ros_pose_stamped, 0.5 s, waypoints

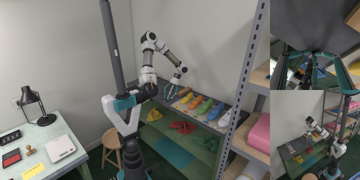R 205 -482 2, 1 46 -89, -98 -15 -9, 14, tips 0 -29 200, 5 2 198, -5 2 198. Base. Camera -764 304 813, 78 -39 -49, -49 -87 -9
pose: {position: {x: 0.2053, y: -0.4819, z: 0.0023}, orientation: {x: -0.745, y: 0.624, z: 0.149, w: 0.183}}
gripper: {position: 0.0139}
thumb: {thumb_x: 0.0000, thumb_y: -0.0288, thumb_z: 0.1999}
index: {index_x: 0.0049, index_y: 0.0024, index_z: 0.1984}
middle: {middle_x: -0.0055, middle_y: 0.0018, middle_z: 0.1984}
base: {forward: 0.0000, left: 0.0000, turn_left: 0.000}

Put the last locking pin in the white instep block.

pose: {position: {x: 0.2054, y: -0.4818, z: 0.0001}, orientation: {x: -0.745, y: 0.624, z: 0.148, w: 0.183}}
gripper: {position: 0.0112}
thumb: {thumb_x: 0.0000, thumb_y: -0.0289, thumb_z: 0.1998}
index: {index_x: 0.0026, index_y: 0.0018, index_z: 0.1977}
middle: {middle_x: -0.0031, middle_y: 0.0013, middle_z: 0.1977}
base: {forward: 0.0000, left: -0.0001, turn_left: 0.000}
